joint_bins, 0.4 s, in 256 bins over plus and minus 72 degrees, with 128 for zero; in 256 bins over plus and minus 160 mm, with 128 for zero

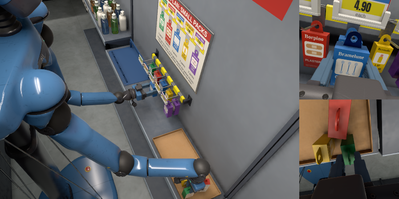R joints 24 27 68 0 -96 -24, 554 -423 887, 0 0 -100, 0 -100 0, 22. L joints -6 -6 84 32 14 -31, 607 187 957, 100 2 0, 2 -100 0, 56. Torso joints 760. Base. Camera 177 -697 1988, 28 59 -76, 93 -38 4

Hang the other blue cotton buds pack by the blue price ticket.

128 128 124 128 131 128 59 129 133 121 122 129 134 143 128 128 128 128
